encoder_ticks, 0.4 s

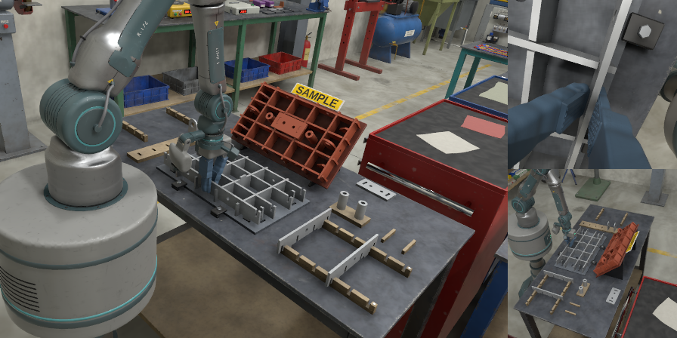R joints 18 31 139 -1 9 -93, 360 -109 31, 0 0 -100, -97 25 0, 6. Torso joints 255. Base. Camera -545 -656 692, 80 36 -49, 47 -88 12
2256,2403,3634,2042,2153,990,6,255,0,0,2048

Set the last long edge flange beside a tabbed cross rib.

2255,2425,3631,2040,2133,993,0,255,0,0,2048
